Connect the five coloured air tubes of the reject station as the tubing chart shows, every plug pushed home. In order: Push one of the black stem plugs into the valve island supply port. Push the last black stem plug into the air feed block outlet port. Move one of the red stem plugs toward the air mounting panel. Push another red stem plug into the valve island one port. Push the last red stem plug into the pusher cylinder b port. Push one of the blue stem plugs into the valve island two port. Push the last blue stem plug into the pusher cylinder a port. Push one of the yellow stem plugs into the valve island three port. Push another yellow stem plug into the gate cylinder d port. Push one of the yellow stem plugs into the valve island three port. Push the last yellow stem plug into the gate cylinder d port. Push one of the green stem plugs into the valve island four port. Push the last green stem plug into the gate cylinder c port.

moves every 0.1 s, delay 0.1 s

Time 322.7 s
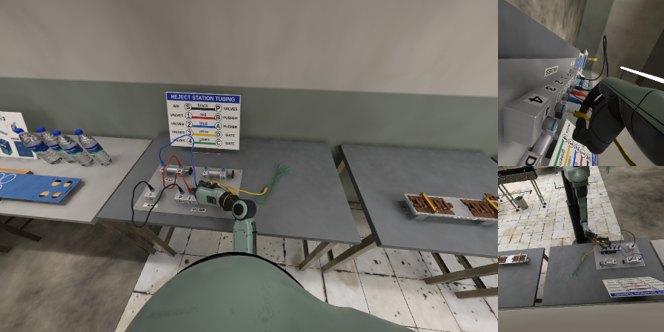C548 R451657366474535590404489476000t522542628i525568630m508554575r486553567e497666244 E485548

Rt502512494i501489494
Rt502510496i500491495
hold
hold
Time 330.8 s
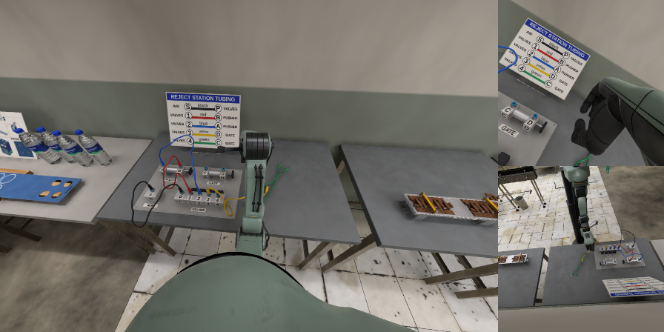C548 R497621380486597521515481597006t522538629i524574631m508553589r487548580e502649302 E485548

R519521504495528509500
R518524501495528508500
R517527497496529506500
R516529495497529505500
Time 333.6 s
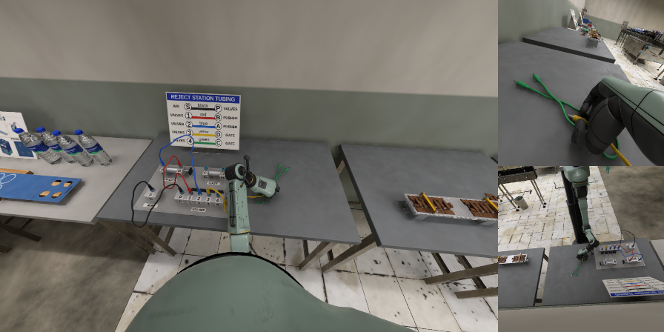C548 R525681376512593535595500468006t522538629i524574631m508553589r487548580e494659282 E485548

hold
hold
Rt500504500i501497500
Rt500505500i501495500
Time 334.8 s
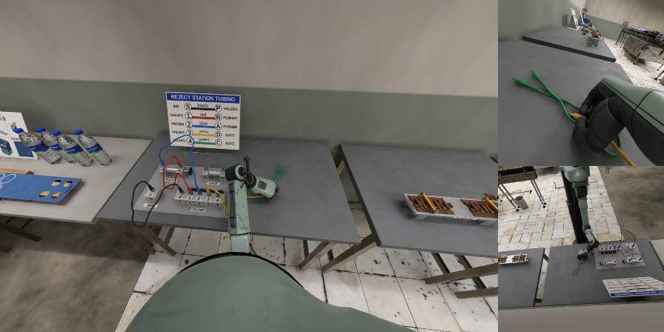C548 R525682376512593535595500468000t523542629i524568631m508553587r487548578e494660282 E485548

Ri505477484m500500496r500500497
Ri505476484r500500497
Rt503525484m500500496r500501497
hold
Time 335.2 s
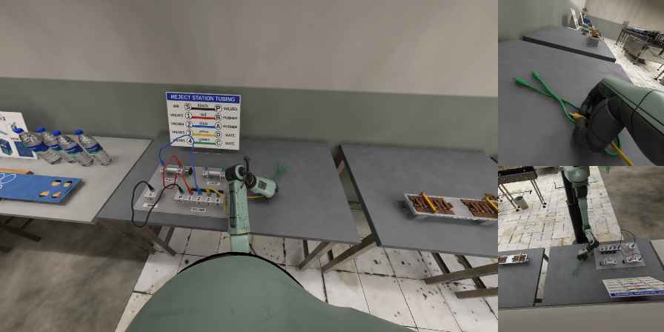C548 R525682377512593535595500468000t523542629i525568631m508553582r487548574e494660282 E485548

Rt504526484m500500496r500501497
R499497501
R499489502500499500500i505476483m500501497r500501497
R494486507500498500500
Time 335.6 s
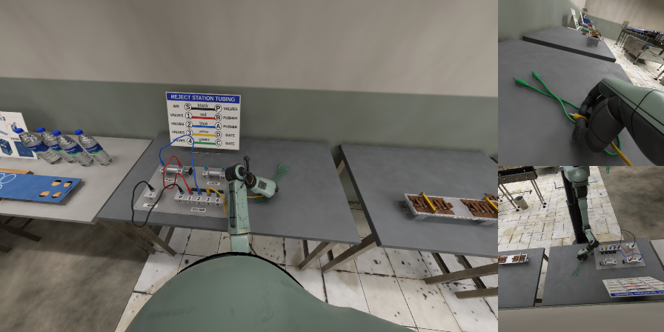C548 R524681377512593535595500468000t523542630i525568632m508553578r487550570e494659282 E485548

R485489515500497500500
R479493521500497500500m500501499r500501499
R477496524500497500500
R478501524500497500500
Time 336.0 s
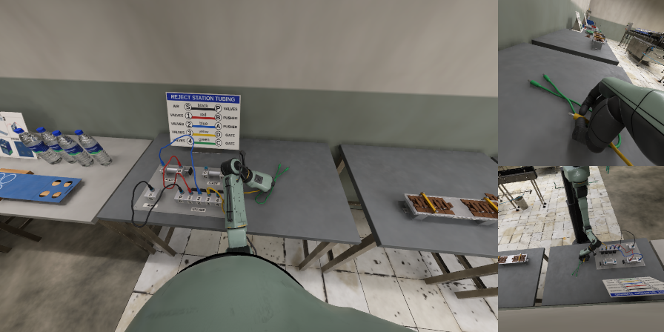C548 R519676383511593535596500472000t523542630i525568632m508554576r487551568e492657288 E485548

R480506523501497500500
R484509518501496500500
R492511511
R497510506
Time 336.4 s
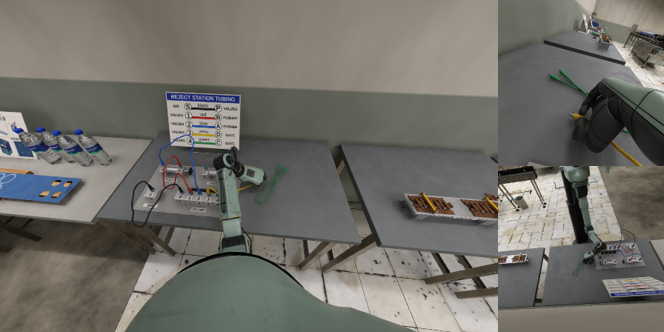C548 R510679392510593536597499476000t523542630i525568632m508555576r487551568e488653294 E485548

R499505502500499501500
hold
hold
R501500500t502518490i503483490
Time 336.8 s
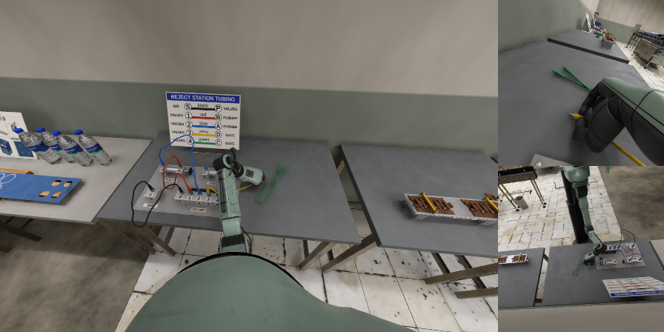C548 R509681394508593536597500478000t523542630i525568632m508555576r487551568e488653295 E485548

R501502500t501504498i501496498
Rt500499500i499500500
Ri499501500
R499502500501500500500t500498500i500502500
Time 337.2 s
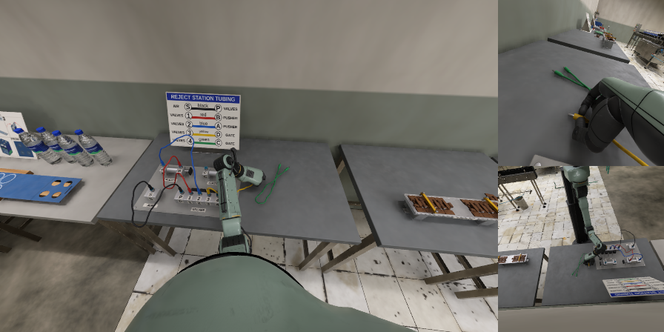C548 R509682394508593536598500478000t523542630i525568632m508555576r487551568e488653295 E485548

R499503499502500499500t500498500i500502500
R499503499502500499500t500495500i499504500
R500502500t500494499i499508499m500499505r500498504
R500501500i499507499m500498509r500497507
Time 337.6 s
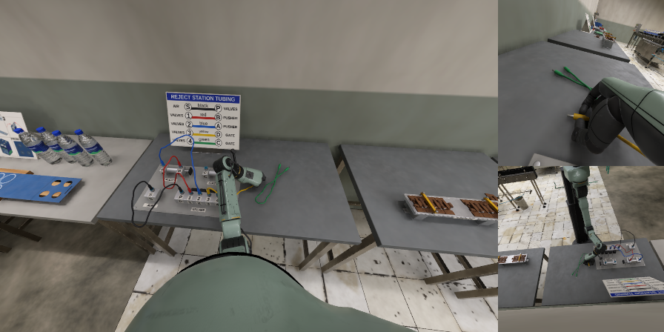C548 R509683394509592538597500478004t523539630i524570632m508555576r487551568e488654293 E485548

Rt500496499m500498509r500497508
Rt500499500i500501500m500500507r500499507
Rm500500505r500500505
Rt499501500i500498500m500500504
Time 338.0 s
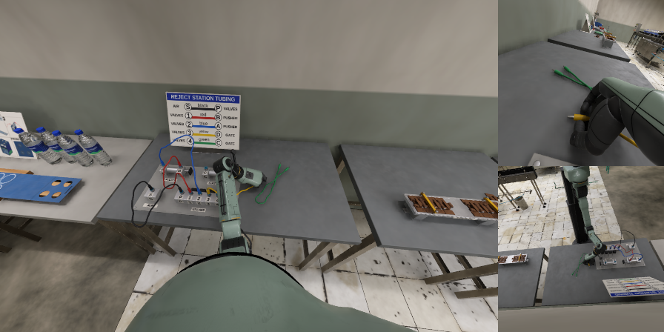C548 R509683394509592538597500478011t523534629i523577631m508552586r487548576e488654293 E485548

R500501501t499505500i500495500r500500502
Rt500505500i501495500
R500501500i501494500
Ri501494500
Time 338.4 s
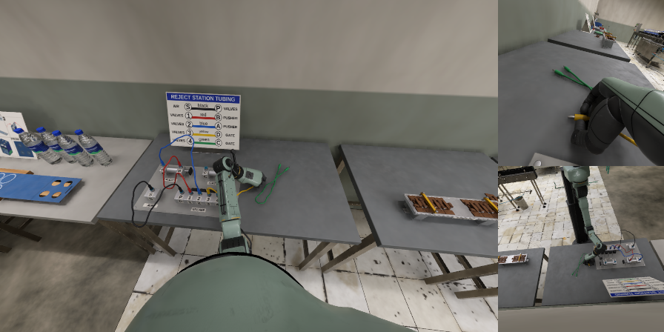C548 R509683394509592539597500478006t522538629i524573631m508552589r487548580e488654293 E485548

Ri500494500
Rt500502500i500499499
Rt500507496i501491495m500500498r500501498
Rt502517491i504482489m500500496r500500496
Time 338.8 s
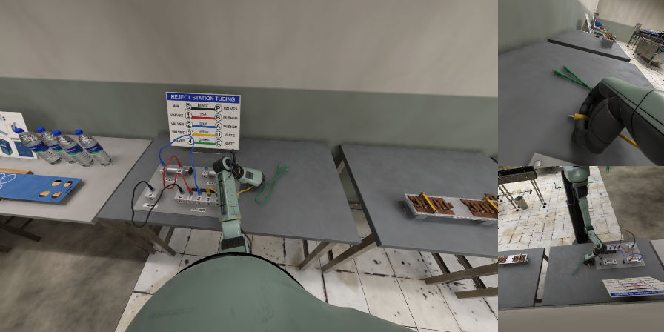C548 R509683394509592538597500478002t523539629i524568631m508552589r487548580e488654293 E485548

Rt502523487i505477485
Rt502519490i504482489m500500496r500500496
Rt501515492i503485492m500500496r500500497
Rt500511495i502489495m500500496r500500497
